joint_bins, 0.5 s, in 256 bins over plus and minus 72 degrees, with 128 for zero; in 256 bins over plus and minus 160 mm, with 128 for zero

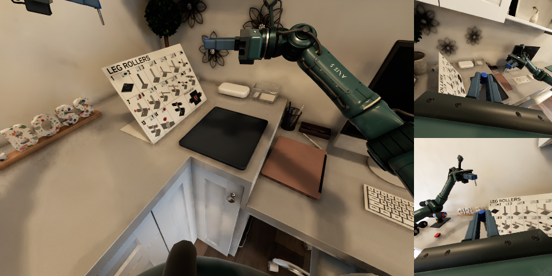R joints 73 38 -48 81 -51 49 -49, 588 -75 350, 27 96 -3, 96 -27 -1, 14. L joints 91 34 -40 57 -69 76 -39, 631 188 432, 41 -87 -27, -90 -43 0, 14. Torso joints 418. Base. Head -7 40. Camera 114 -10 441, 76 -9 -64, -12 -99 0

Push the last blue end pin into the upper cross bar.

128 128 128 128 128 128 128 0 128 128 128 128 128 128 128 0 128 78 156 154 128 128
